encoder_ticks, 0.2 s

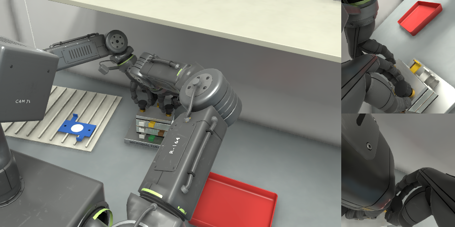R joints 114 8 -123 77 82 -70 98, 630 -44 925, 0 1 -100, 89 -46 0, 28, tips 13 19 104, 20 60 106, 5 59 105, -8 34 54, -18 33 49. L joints 92 19 -89 54 121 -72 -59, 617 39 926, 0 0 -100, -1 100 0, 28, tips 12 -19 105, 20 -59 105, 5 -60 106, -8 -34 53, -18 -33 47. Torso joints 617. Base. Camera -169 -349 1575, 74 27 -62, 38 -92 4
3346,2143,654,2924,2981,1252,3158,28,13,19,104,20,60,106,5,59,105,-8,34,54,-18,33,49,3097,2259,1039,2661,3429,1232,1381,28,12,-19,105,20,-59,105,5,-60,106,-8,-34,53,-18,-33,47,617,0,0,2048

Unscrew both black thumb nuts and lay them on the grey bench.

3341,2122,654,2902,2991,1215,3192,28,13,19,105,20,60,106,5,59,105,-8,34,55,-17,32,50,3091,2241,1052,2625,3439,1196,1321,29,13,-18,105,20,-60,106,5,-60,106,-8,-34,54,-18,-33,47,618,0,0,2048
